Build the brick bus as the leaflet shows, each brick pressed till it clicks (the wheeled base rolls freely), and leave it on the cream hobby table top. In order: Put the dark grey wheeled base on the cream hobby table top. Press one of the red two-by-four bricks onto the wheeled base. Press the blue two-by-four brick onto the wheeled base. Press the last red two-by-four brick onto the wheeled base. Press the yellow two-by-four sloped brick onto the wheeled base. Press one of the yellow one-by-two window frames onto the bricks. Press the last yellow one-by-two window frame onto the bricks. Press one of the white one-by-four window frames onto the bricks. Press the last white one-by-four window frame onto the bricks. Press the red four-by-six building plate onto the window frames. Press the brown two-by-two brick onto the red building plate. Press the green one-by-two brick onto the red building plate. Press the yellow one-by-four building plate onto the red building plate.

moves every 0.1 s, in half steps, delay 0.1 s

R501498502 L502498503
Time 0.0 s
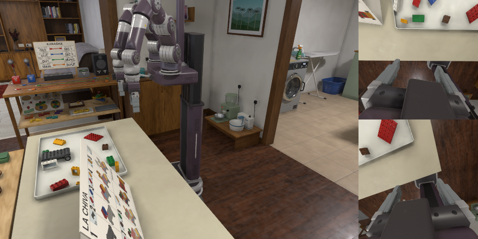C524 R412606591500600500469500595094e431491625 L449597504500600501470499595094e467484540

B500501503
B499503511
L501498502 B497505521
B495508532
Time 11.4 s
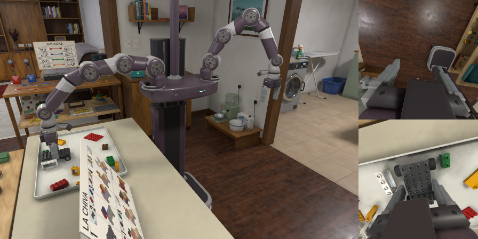C524 R347658493500600501455499589072e395558518 L635611573499600500412499453094e596497584

hold
hold
R501498502
hold
R501498502500500500460
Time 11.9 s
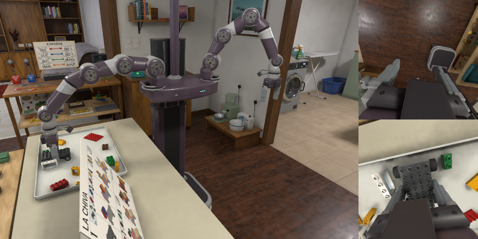C524 R347659493500600500455499589072e395559518 L635611573499600500412499453094e596497584

R501498502500500500460
R501498502499500498460
R501498502500500500490
R501500502500500500490
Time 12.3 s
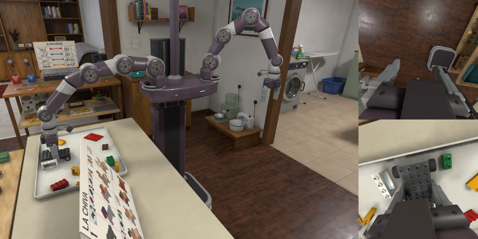C524 R347659493500600500455500589063e395559518 L635611573499600500412499453094e596497584

R503500501500500500490
hold
hold
R500498500
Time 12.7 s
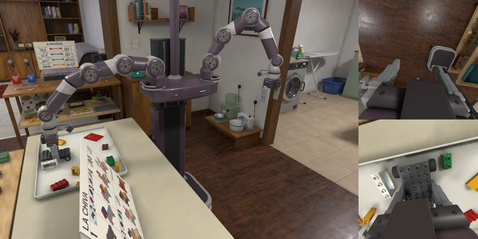C524 R347659493500600500455500589063e395559518 L635611573499600500412499453094e596497584

hold
hold
hold
hold
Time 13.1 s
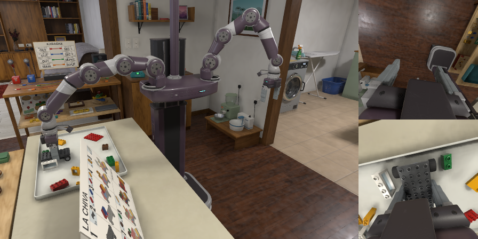C524 R347659493500600500455500589063e395559518 L635611573499600500412499453094e596497584

hold
hold
R503480501 L513514477499508491466
R506456501 L526528449498514482500
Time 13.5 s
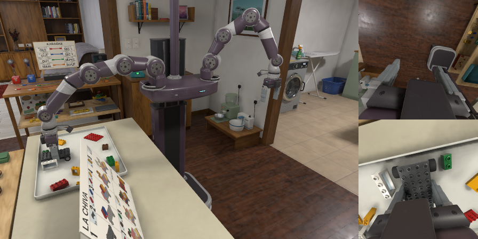C524 R347658493500600500455500589063e395558518 L636612572501600500411501455080e597498583

R514428500500498500500 L532540426496520476500
R536416500500492500500 L529544411494524473500
R577438499500480500500 L524548392490528471500
R614470501501468497500 L514550377484530470500
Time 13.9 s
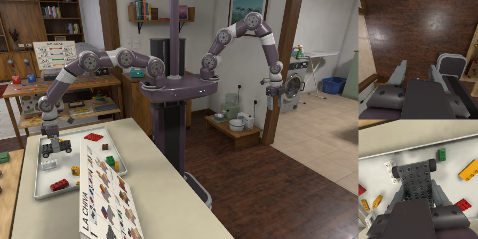C524 R352645493499600500452500587063e397545518 L641619557517599496407515467060e599502576

R630490500501460497500 L500548363478532471500
R625494500501454497500 L483546357473534475500
R627496499501448497500 L458548348470538477500
R633498500501442497500 L435550334464542478500
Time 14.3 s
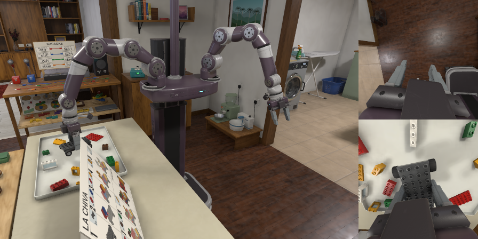C524 R381644493499600500425500566063e409526513 L639631525533591474406531488060e592520563

R638498501502438499500e554460466 L405552326458546485500e448592458
R640498500502436499500e530478477 L379552326454548490500e454590449
R641496499501434497500e529482478 L346552336453552498500e455586444
R641498499501434497500 L320548351452554503500
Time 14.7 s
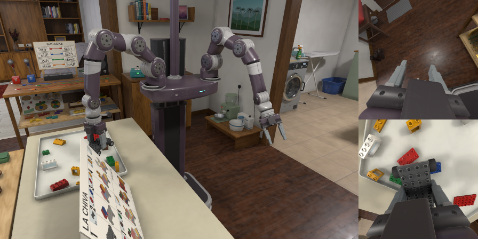C524 R405644492500600500405500532063e418520508 L620640493528578444408538506060e584534556

R640498500500434500500 L297544376451556513500
R640498500500436500500 L282540401454558521500
R638496501500442500500 L268534431458558528500
R638496501502446499500 L264532461462560533500
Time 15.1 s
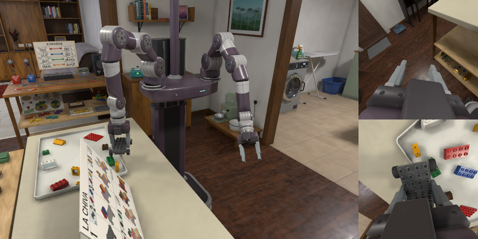C524 R434644492499600500401499487063e434517498 L578650468495557418411534530060e573552544

R636502502501452497500 L268526492467560537500
R635510501501460497500 L276522518473560539500
R605536502499472496500 L293518543479556541500
R562566502 L308514562485556542500
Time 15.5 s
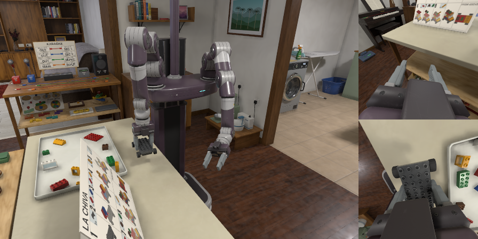C524 R461645492499600501410499457063e459518491 L532655467450532420421522558060e560570538

R526572502 L331510575491552540500
R508556502 L353506582494548538500
R502532503 L379504586496544534500
R501516504498500501500 L403502582500540532500
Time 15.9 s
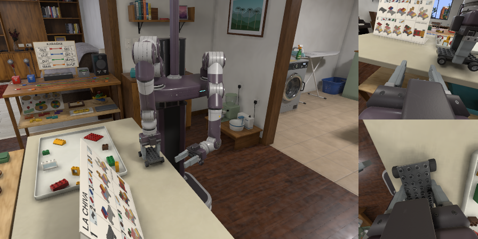C524 R466659492501600501411501454063e466533484 L496658483418508443444505582060e546588539

R501508502 L439500560500528522500
R501506502 L474500529499514510500
R501504502
hold
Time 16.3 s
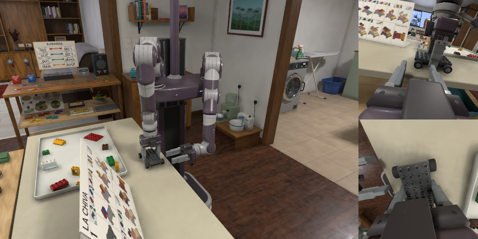C524 R467660492500600500411499454063e467534484 L488658490411500454454500589060e543594541

hold
hold
hold
L499496503
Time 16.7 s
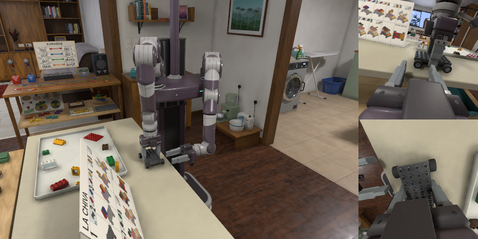C524 R467660492500600500411500454063e467534484 L488658490411500454454500589060e543594541

hold
L501496502
hold
hold
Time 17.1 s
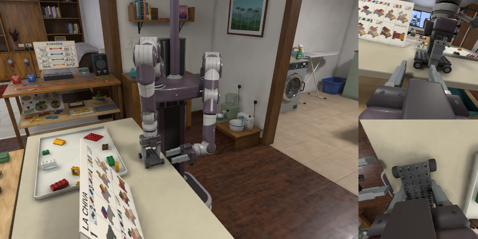C524 R467660492500600500411500454063e467534484 L488658490411500454454500589060e543594541

hold
hold
R499502503
R499500503500500500510
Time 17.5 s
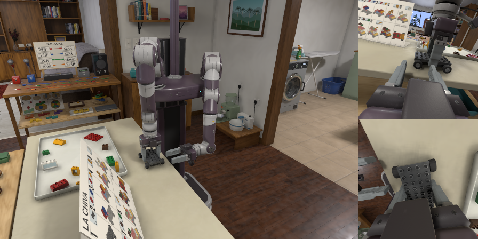C524 R466660492500600500411500454063e467534484 L488658490411500454454500589060e543594541

hold
R501500502
hold
R502494503
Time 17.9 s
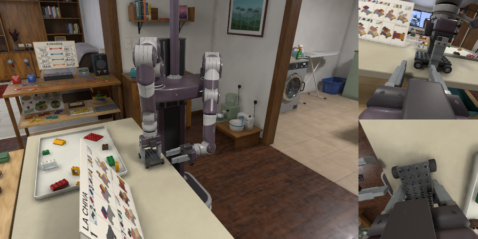C524 R466661492500600500411500454073e467534484 L488658490411500454454500589060e543594541

R502478503
R497460502 L499498503
R479442497500502500500 L492500498
R454434492500506500504 L484502494
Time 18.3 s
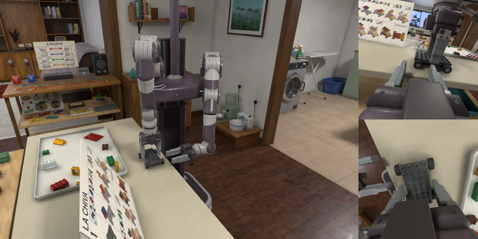C524 R465653492500600500411500454073e465527486 L488658490411500454454500589060e543594541

R418454485502514499500 L476502490
R386482480502520499500 L472502487
R371496476500526500500 L472502487500500500500
R369498477499530503500 L475500488
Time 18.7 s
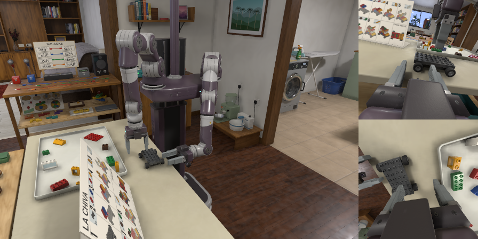C524 R447648488501600500407501464077e450521490 L483659487411500454454500589060e540595541

R370498479499530503500 L483498492
R369498477501530502500 L491498497
R367498474500530500500 L496500501
R369500477499526503500 L498498501500500500460
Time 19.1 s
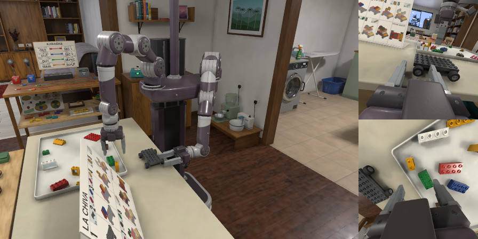C524 R417648482501600501401501487077e427523498 L480659486411500454454500589060e538597541

R387514482499520503500 L501498502500500500460
R412528487499512503500 L501498502500500500460
R447534492499506503500
R474532498
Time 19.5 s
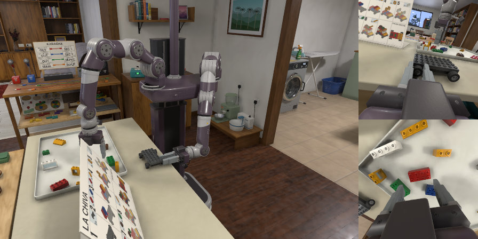C524 R399652479501600501400501497077e417531500 L479659485411500454454500589027e538597540

R494520502
hold
hold
hold
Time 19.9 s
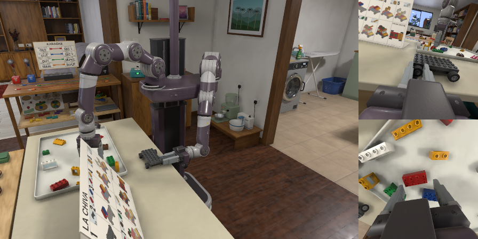C524 R398655479500600500400500497077e416534499 L479659485411500454454500589027e538597540

hold
hold
hold
L501500502
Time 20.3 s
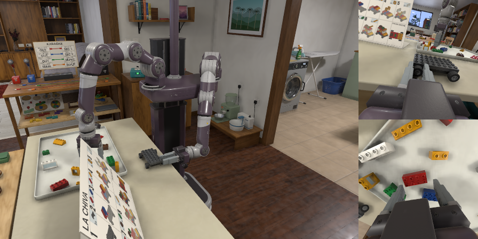C524 R398655479500600500400500497077e416534499 L479659485411500454454500589027e538597540

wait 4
R499498503
hold
hold
hold
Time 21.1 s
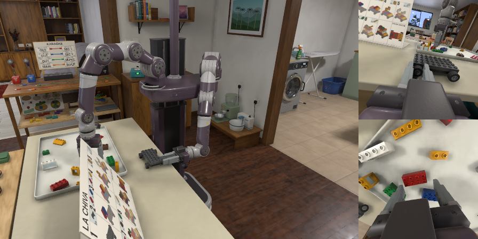C524 R398655479500600500400500497077e416534499 L479659485411500454454500589027e538597541

R508508490500498500500
R511518481
R510526483500498500500
R506526491
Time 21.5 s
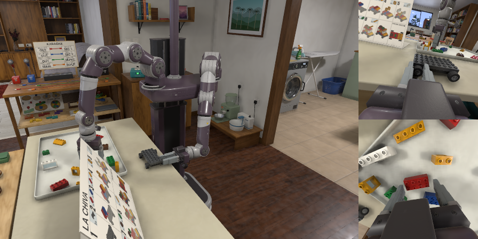C524 R399659476500600501400500496077e417537497 L479659485411500454454500589027e538597541

R503516498
R501506502
hold
R501498502
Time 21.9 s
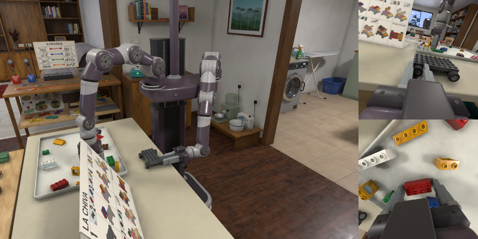C524 R399661476500600500400500496077e417540496 L479659485411500454454500589027e538597541

hold
R501498502500500500460
R501498502500500500460
R501498502500500500460
R501498502500500500490
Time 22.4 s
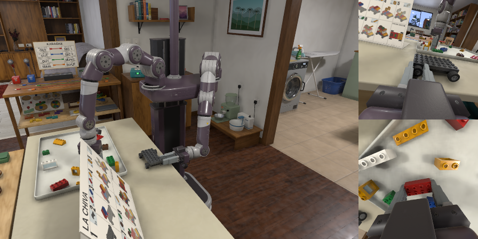C524 R400661476500600501400500496063e417540496 L479659485411500454454500589027e538597541

R501498502500500500490
R501498502498500501490
hold
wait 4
R499480503
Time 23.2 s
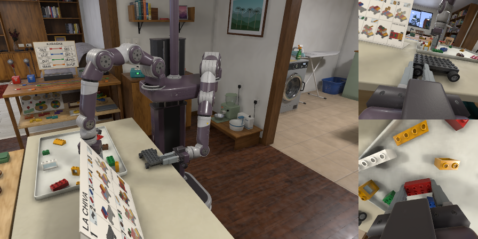C524 R400661476500600500400500496063e417540496 L479659485411500454454500589027e538597541

R502458503
R509432506500498500500
R525422512502496499500
R561438529502490499500
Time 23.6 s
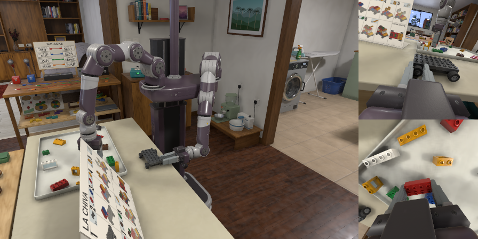C524 R401652476499600499400499495063e420529499 L479659485411500454454500589027e538597541

R596468546501484497500
R614488556501478497500
R621496558502474499500
R621498558502470499500
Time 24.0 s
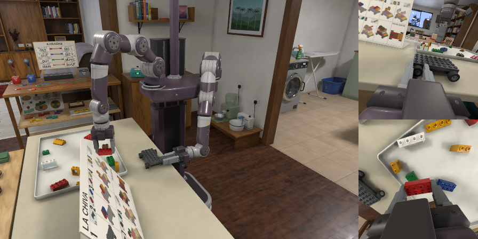C524 R417646484500600500401500485063e428521499 L479659485411500454454500589027e538597541

R621498558502470499500
R619498560500472500500
R617500559500474500500
R604504551501478497500
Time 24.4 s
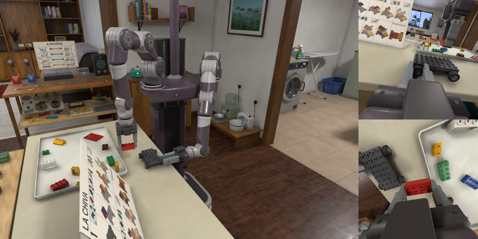C524 R444645497499600500407499463063e447519495 L479659485411500454454500589027e538597541

R587510543501484497500
R557518531
R532522519
R513516508
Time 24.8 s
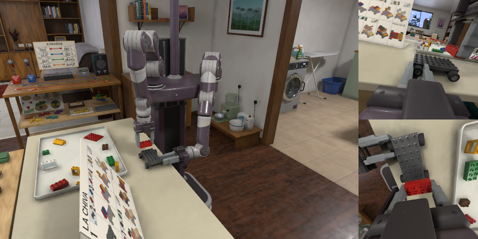C524 R459648504499600500411499455063e458522492 L479659485411500454454500589027e538597541

hold
hold
hold
hold
R503508498
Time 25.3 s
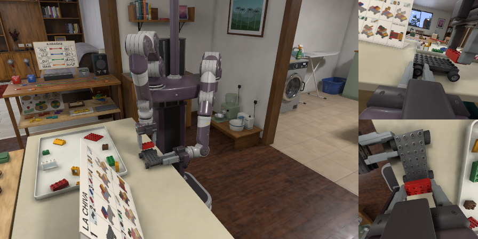C524 R460650505500600500411500455063e459524491 L479659485411500454454500589027e538597541

R504514495
R504516495
R504512495499502498500
R504508495
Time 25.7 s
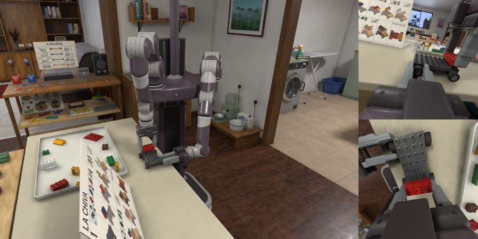C524 R461653503500600500411500455063e459528489 L479659485411500454454500589027e538597541

R501504497
hold
R497500499
R497500502
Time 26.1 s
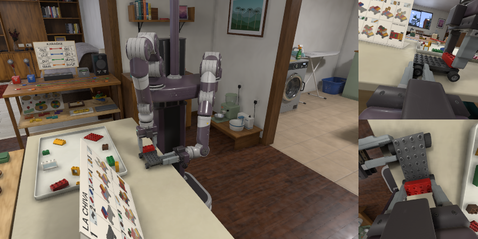C524 R461653503500600500410500456063e459528489 L479659485411500454454500589027e538597541

R497500507
R500500507
R503500508
R506500506501500502500
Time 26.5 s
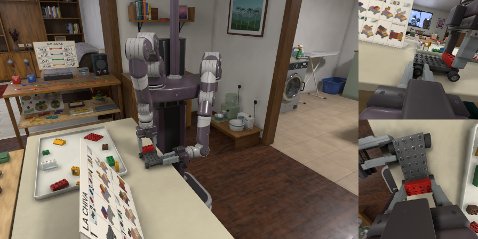C524 R461654503501600499411500455063e459528489 L479659485411500455455500589027e538597541

R507500503
R504500499
R502502499
R500504500
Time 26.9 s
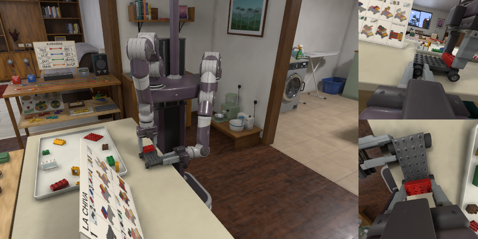C524 R461654503500600500411500455063e460528489 L480659485411500455455500589027e538597540

R499510503
R499514503
R499518503
R499518503
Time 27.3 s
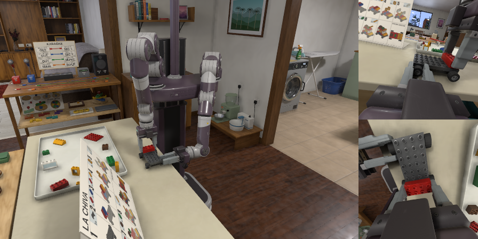C524 R461654503500600500411500455063e459529488 L480659486411500455455500589027e538597541

hold
hold
R501506502
R501500502500500500510
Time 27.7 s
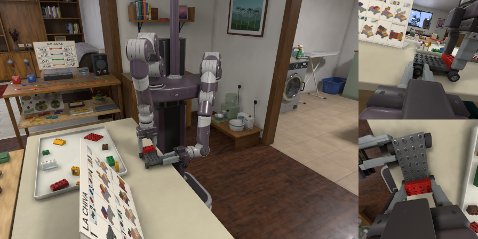C524 R461654503500600500411500455063e459529489 L479659486411500455455500589027e538597541

hold
hold
hold
R499494503
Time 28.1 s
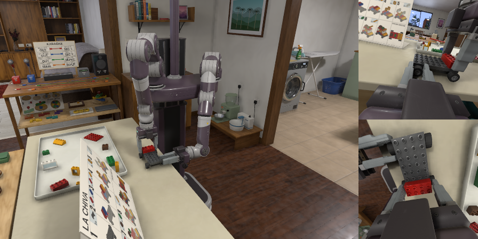C524 R461655503500600500411500455073e460530489 L479659486411500455455500589027e538597541

R498478501
R493460500500502500500
R468452495500508500500
R435454493500516500504
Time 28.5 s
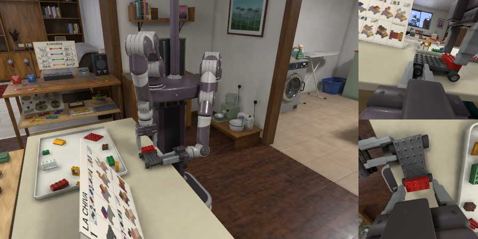C524 R459648502500600500410500457073e456522492 L479659486411500455455500589027e538597541

R400472488500528500500
R378490483500538500500
R368502483501546502500
R367504481501550502500
